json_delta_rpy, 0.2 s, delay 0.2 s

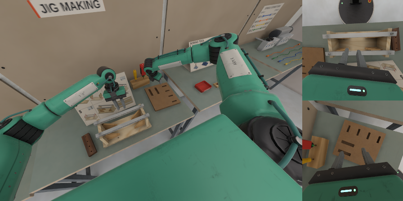R 676 -353 205, 19 -40 -89, -90 -44 1, 57. L 520 -24 251, -28 -5 -96, 20 97 -11, 26. Base. Camera 125 -34 764, 55 -27 -79, -43 -90 0

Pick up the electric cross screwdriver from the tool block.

{"right": {"position": {"x": 30.7, "y": 5.0, "z": -7.6}, "rotation": {"roll": -3.1, "pitch": -4.4, "yaw": 12.6}, "grip": 0.58}, "left": {"position": {"x": -2.6, "y": 49.0, "z": -9.0}, "rotation": {"roll": -1.9, "pitch": 5.0, "yaw": 10.2}}}
